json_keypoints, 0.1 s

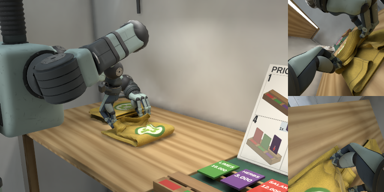R 408 97 45, 10 -45 -89, -18 87 -46, 0, tips 11 35 104, 18 41 105, 2 42 105, -11 39 103. L 538 95 45, -10 -50 -86, 17 85 -51, 0, tips 11 -34 104, 18 -40 105, 2 -41 106, -11 -38 102. Base. Camera -318 -1037 465, 59 77 -23, 78 -62 -5
{"right": {"points": [397.0, 150.8, 151.4, 410.2, 88.5, 49.3, 406.6, 105.9, 40.1], "thumb": [10.8, 35.2, 104.1], "index": [18.0, 41.4, 105.3], "middle": [2.0, 41.8, 105.1], "ring": [-10.7, 38.7, 102.6]}, "left": {"points": [550.2, 154.6, 148.5, 539.9, 103.6, 39.9, 536.4, 86.6, 50.0], "thumb": [10.6, -33.7, 103.9], "index": [18.3, -39.9, 104.8], "middle": [2.3, -41.2, 105.7], "ring": [-10.8, -38.5, 102.3]}, "base": [0.0, 0.0, 0.000]}

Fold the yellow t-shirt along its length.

{"right": {"points": [393.5, 156.0, 149.8, 407.5, 91.7, 48.9, 403.7, 108.9, 39.4], "thumb": [18.2, 71.4, 81.0], "index": [14.7, 18.5, 92.5], "middle": [4.6, 30.3, 98.4], "ring": [-10.7, 38.6, 102.5]}, "left": {"points": [548.0, 158.1, 146.5, 538.4, 104.8, 38.9, 535.0, 88.1, 49.4], "thumb": [18.2, -69.6, 81.4], "index": [14.1, -17.1, 90.9], "middle": [5.0, -28.4, 98.0], "ring": [-10.6, -38.8, 102.1]}, "base": [-0.1, 0.0, 0.000]}
